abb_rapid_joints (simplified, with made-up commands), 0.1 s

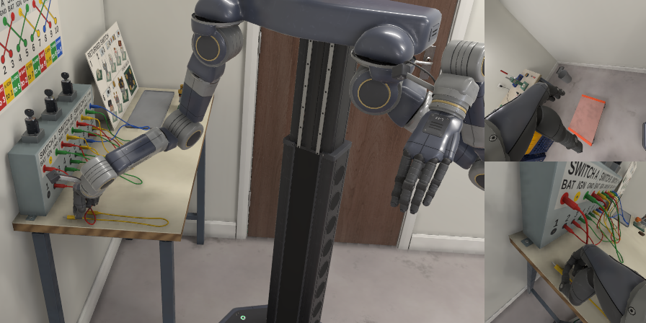R joints -101 -23 101 80 -15 -95 128, 372 -465 19, 21 -15 -97, -59 -81 0, 0, tips 17 40 106, 20 50 107, 7 44 68, -10 40 61, -21 39 55. L joints -75 -67 145 130 94 -111 14, 266 367 405, 0 0 -100, -100 0 0, 96, tips 15 12 123, 21 -106 124, 4 -106 125, -13 -107 122, -28 -104 102. Torso joints 701. Base. Camera 1074 550 885, -72 -48 -50, -58 81 5
T_ROB_R: MoveAbsJ [-100.7,-23.1,100.6,80.0,-15.3,-95.0,128.5], v10, fine, tool0;
T_ROB_R: g_MoveTo 0.0;
T_ROB_R: Set_thumb [17.1,40.5,106.1];
T_ROB_R: Set_index [19.6,49.9,107.2];
T_ROB_R: Set_middle [6.6,44.0,68.3];
T_ROB_R: Set_ring [-10.0,39.9,61.0];
T_ROB_R: Set_little [-20.8,39.2,55.1];
T_ROB_L: MoveAbsJ [-75.4,-66.5,145.3,130.1,94.3,-111.1,13.6], v10, fine, tool0;
T_ROB_L: g_MoveTo 96.0;
T_ROB_L: Set_thumb [15.0,12.0,123.1];
T_ROB_L: Set_index [21.1,-105.7,124.2];
T_ROB_L: Set_middle [4.0,-106.2,125.3];
T_ROB_L: Set_ring [-12.6,-106.9,121.5];
T_ROB_L: Set_little [-28.2,-104.4,102.2];
Set_torso [701.0];
Set_base [0.0,0.0,0.0];

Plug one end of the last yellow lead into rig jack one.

T_ROB_R: MoveAbsJ [-100.6,-23.1,100.6,80.1,-15.3,-95.0,128.4], v10, fine, tool0;
T_ROB_R: Set_thumb [19.8,55.2,96.3];
T_ROB_R: Set_index [23.1,35.8,96.7];
T_ROB_R: Set_middle [6.6,44.0,65.3];
T_ROB_R: Set_ring [-10.0,40.9,58.0];
T_ROB_R: Set_little [-20.9,39.2,53.1];
Set_base [0.1,-0.1,0.0];
